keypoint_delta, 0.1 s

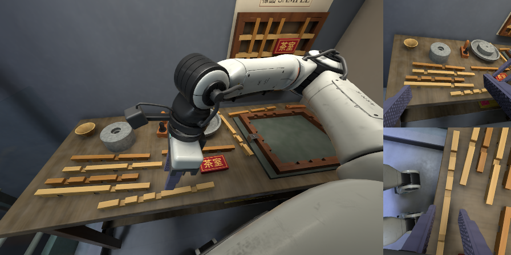R -59 321 163, -28 96 -5, -18 0 98, 40. L -389 114 -45, 21 55 81, 93 -38 1, 128. Base. Head -26 42. Camera 1246, 0 67 74, 100 0 0

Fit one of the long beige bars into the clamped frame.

R508543501483495502485495493 L500500500499500500499500499 B500500500
